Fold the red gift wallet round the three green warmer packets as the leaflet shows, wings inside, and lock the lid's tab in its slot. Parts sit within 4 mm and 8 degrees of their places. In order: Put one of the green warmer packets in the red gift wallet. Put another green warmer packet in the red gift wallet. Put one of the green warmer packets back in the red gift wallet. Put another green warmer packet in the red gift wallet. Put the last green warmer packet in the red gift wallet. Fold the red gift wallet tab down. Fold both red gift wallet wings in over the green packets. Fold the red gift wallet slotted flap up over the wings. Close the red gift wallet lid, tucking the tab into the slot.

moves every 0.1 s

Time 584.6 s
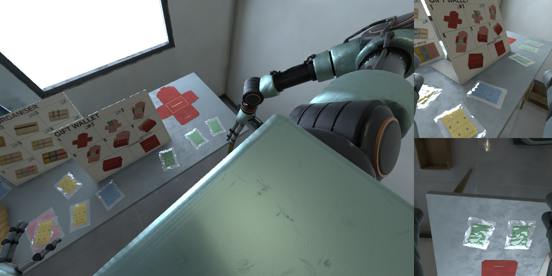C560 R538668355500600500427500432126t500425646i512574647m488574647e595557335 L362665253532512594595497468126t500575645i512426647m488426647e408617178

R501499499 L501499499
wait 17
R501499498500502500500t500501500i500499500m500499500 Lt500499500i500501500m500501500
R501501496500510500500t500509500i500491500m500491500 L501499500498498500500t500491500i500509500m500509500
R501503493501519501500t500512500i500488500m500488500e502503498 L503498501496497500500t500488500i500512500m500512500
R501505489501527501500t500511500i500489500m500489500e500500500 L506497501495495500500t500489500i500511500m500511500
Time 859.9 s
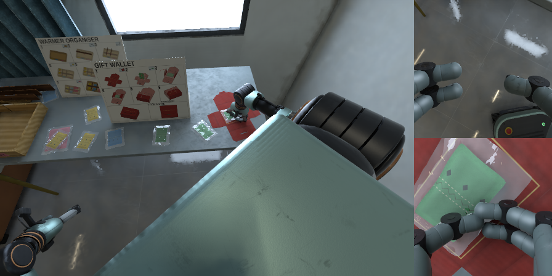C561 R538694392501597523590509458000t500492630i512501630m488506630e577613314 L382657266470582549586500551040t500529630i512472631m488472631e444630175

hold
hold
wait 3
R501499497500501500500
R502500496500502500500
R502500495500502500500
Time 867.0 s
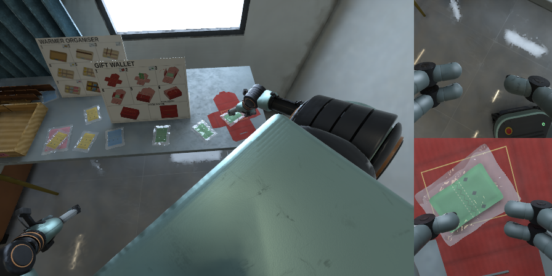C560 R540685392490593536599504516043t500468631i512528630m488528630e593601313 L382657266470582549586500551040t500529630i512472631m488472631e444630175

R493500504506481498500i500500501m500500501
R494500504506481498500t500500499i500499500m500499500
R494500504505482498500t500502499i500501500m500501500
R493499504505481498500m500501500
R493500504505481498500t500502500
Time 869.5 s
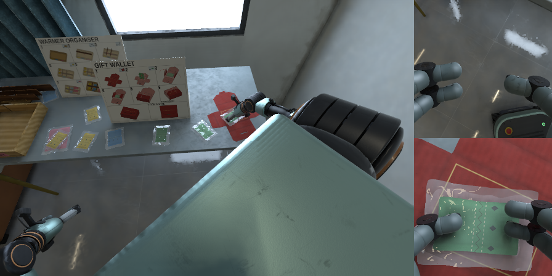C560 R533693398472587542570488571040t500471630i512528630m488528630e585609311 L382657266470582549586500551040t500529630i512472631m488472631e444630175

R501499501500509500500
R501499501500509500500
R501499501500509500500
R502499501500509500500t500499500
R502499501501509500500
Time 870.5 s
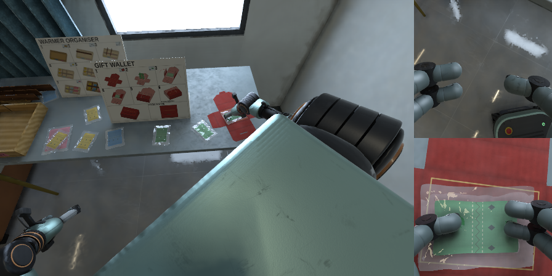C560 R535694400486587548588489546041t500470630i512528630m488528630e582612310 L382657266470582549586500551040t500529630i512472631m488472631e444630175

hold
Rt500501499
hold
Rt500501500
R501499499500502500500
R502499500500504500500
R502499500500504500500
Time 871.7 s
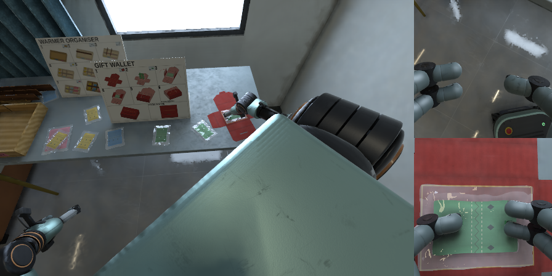C560 R536694401491587549592489536040t500471629i512528630m488528630e581613310 L382657266470582549586500551040t500529630i512472631m488472631e444630175

hold
R501498500
R501493499
R500488499
R500485499
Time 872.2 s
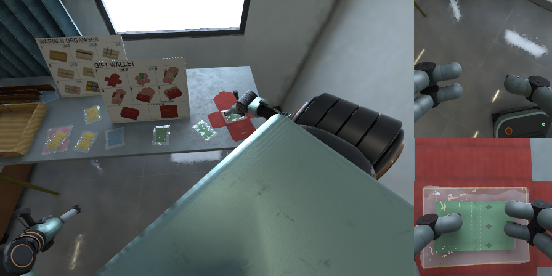C561 R536691401492587549593489535040t500471629i512528630m488528630e582612310 L382657266470582549586500551040t500529630i512472631m488472631e444630175

R500484499
R500484499
R500487499
R500492499
hold
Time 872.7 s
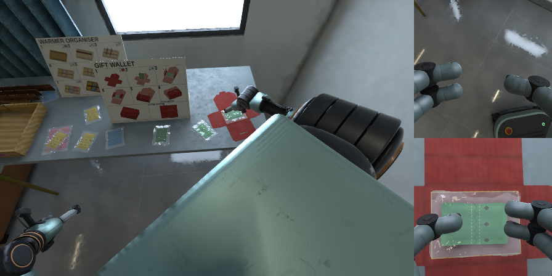C561 R536685401492587549593489535040t500471629i512528630m488528630e586608312 L382657266470582549586500551040t500529630i512472631m488472631e444630175

hold
hold
R490497494499500500500t500505500i500495500m500495500
R478495488498500500500
R465494480497500500500
R457494475495500500500i500495500m500495500
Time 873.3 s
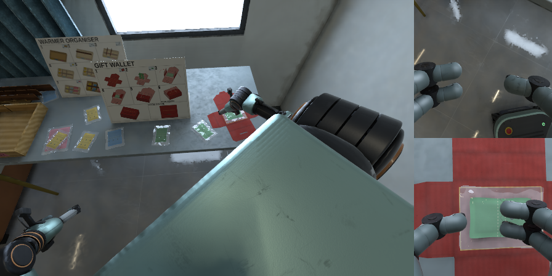C561 R525684395492589546593490535031t500476629i512524630m488524630e582612310 L382657266470582549586500551040t500529630i512472631m488472631e444630175

R451493473495499500500t500502500i500496500m500496500
R450493473495499500500
R449493474494500500500t500503500
R449494476494500499500t500502498i500497499m500497499
R448496477494499499500t500501500i500499500m500499500
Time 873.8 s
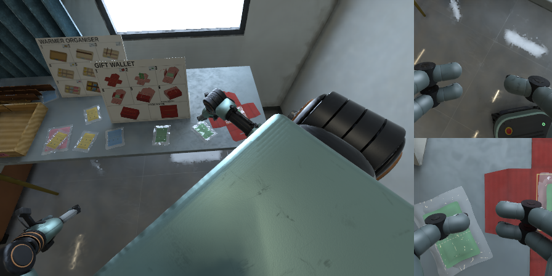C560 R499681382492593537593493537023t500479629i512519630m488519630e561625303 L382657266470582549586500551040t500529630i512472631m488472631e444630175

R446497478494499500500t500502499i500497499m500497499
R447498481495500500500t500499501i500501501m500501501
R446499482495500500500t500500501
R446501484494500500500
R445501486494499500500
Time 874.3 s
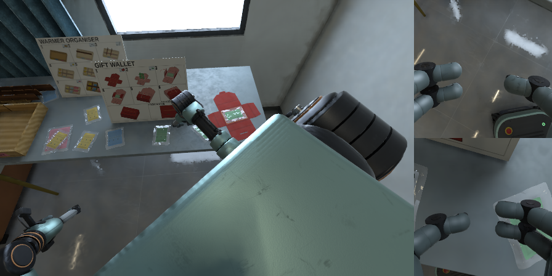C560 R471681372493596527592497538024t500479630i512520631m488520631e531630298 L382657266470582549586500551040t500529630i512472631m488472631e445630175

R448502487494499500500
R451501488495499500500
R461501490496500500500
R473500493
R487500496499500501500
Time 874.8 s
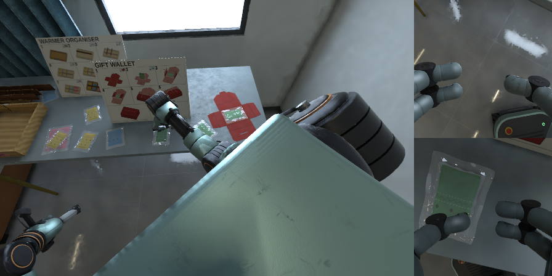C560 R450682367493598520592499539024t500479630i512520631m488520631e511624299 L383657266470582549586500551040t500529630i512472631m488472631e445630175

hold
hold
R502499500500500500500
R501500499
R499507498
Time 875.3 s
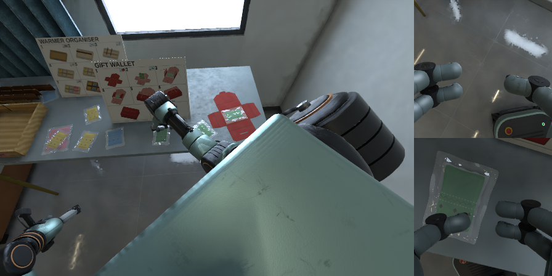C560 R450683367493598520592499539024t500479630i512520631m488520631e510624299 L382657266470582549586500551040t500529630i512472631m488472631e445630175

R498516496500501500500
R498520496
R499521497
R500519498
R500513499
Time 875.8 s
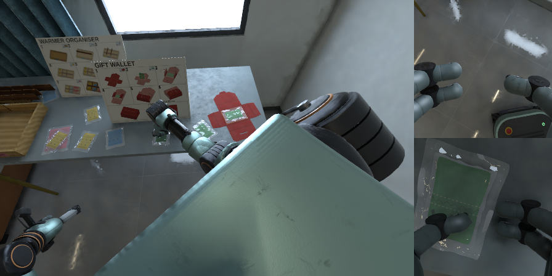C560 R449693366493598519592499538024t500479630i512520631m488520631e509623299 L382657266470582549586500551040t500529630i512472631m488472631e445630175

R501507500
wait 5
R501499500
hold
hold
R500499500
R500501500
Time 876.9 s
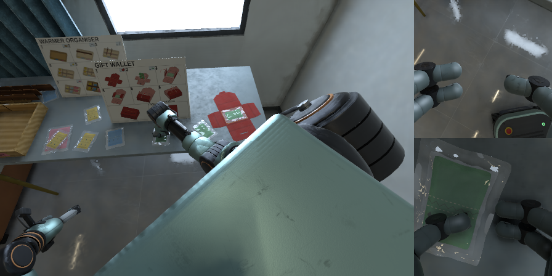C560 R449694366493598520592499538024t500479630i512520631m488520631e509623300 L382657266470582549586500551040t500529630i512472631m488472631e445630175

R500503500
R501503500
hold
hold
R501501500500501500500t500504500i500496500m500496500
Rt500505500i500495500m500495500
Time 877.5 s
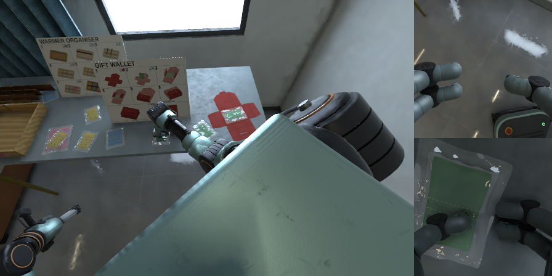C560 R448695366493598520593499538020t500481629i512518631m488518630e509623300 L382657266470582549586500551040t500529630i512472631m488472631e445630175

R501500499i500495500
R502500499t500503501i500495500m500496501
Rt500503500i500495500m500496500
Ri500495500m500496500
Rt500503500i500495500m500495500
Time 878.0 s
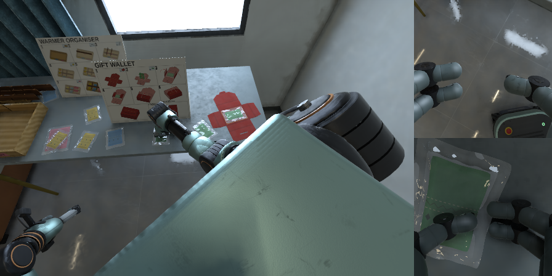C560 R449695366493598520593499538008t500486629i512511631m488512630e509623300 L382657266470582549586500551040t500529630i512472631m488472631e445630175

Rt500503500i500495500
R500501500t500504500i500495500m500496501
Rt500504500i500495500m500496501
R500500499t500504500i500495500m500496501
R501500499t500505500i500495500m500495501
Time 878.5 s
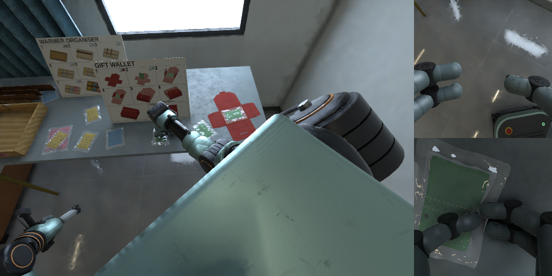C560 R449695366493598520593499538000t500490630i512504631m488509631e509623300 L382657266470582549586500551040t500529630i512472631m488472631e445630175

Rt500505499i500495500m500495500
Rt500503499m500494500
Rt500502498i500499499m500498499
Rt500505497i500498498m500497498
R501500499i500497498m500497498
Rt500505497
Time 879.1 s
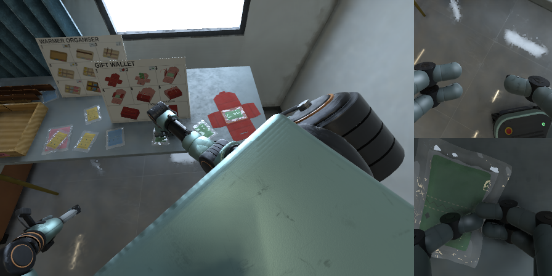C560 R449695366493598520593499538000t500492630i512501630m488506631e509623300 L382657266470582549586500551040t500529630i512472631m488472631e445630175

R502500500
Rt500503498i500499499m500498499
R502500500
hold
hold
hold
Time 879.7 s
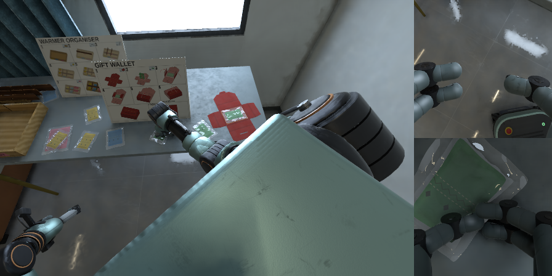C560 R449695366493598520593499538000t500492630i512501630m488506630e509623300 L382657266470582549586500551040t500529630i512472631m488472631e445630175

Ri500498499m500498499
hold
Rt500504498
Rm500498500
R501501500
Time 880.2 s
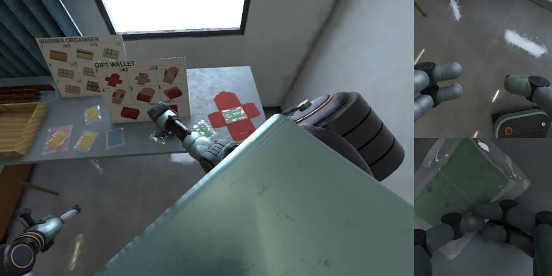C560 R449695366493598520593499538000t500493630i512501630m488505629e509623300 L382657266470582549586500551040t500529630i512472631m488472631e445630175

hold
hold
hold
hold
hold
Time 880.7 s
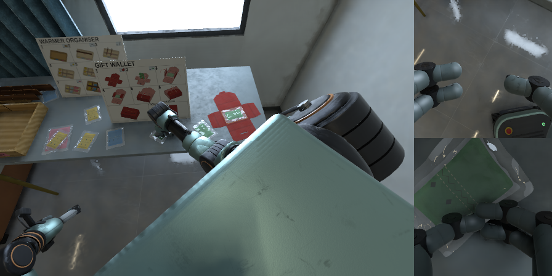C560 R449695366493598520593499538000t500493630i512501630m488504629e509623300 L382657266470582549586500551040t500529630i512472631m488472631e445630175

R501496501499497502500
R501492503498493505500i500497499
R500488504497491507500
R499485503497490507500t500502498i500498499
R496482501498487506500t500502499
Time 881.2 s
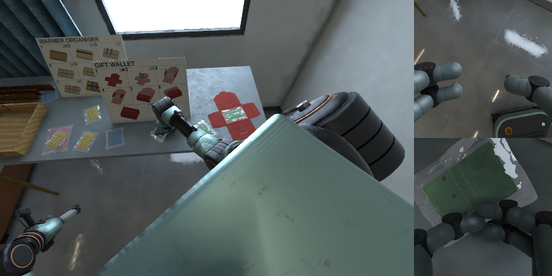C561 R448691367483597515587508548000t500493630i512501630m488504630e513624302 L382657266470582549586500551040t500529630i512472631m488472631e445630175

R492479500499484505500
R489477499500482504500
R487476498501483504500
R485472497502485505500
R484469498502489505500
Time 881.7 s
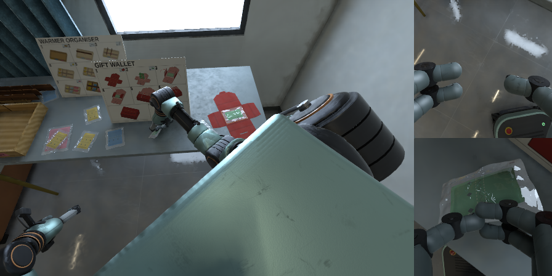C561 R442679366472595509569514571000t500493630i512501630m488503629e513624303 L382657266470582549586500551040t500529630i512472631m488472631e445630174

R487465498502493506500
R494464498502497506500
R518474499502503504500
R542487501502508502500
R556495501502510501500
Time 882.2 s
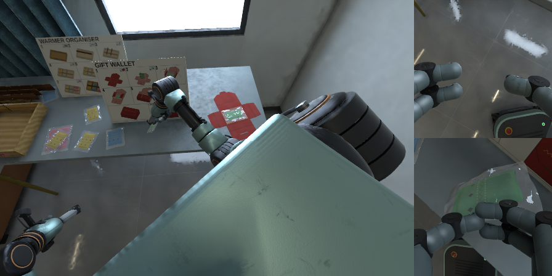C560 R446665366464593512567516573000t500493630i512501630m488503629e520626302 L383657266470582549586500551040t500529630i512472631m488472631e445630175

R558497501502511500500t500503498
R558498501502512499500i500497499
R557498501501512499500t500504497
R555498503501511500500m500499500
R555498508502511500500t500503498i500498499
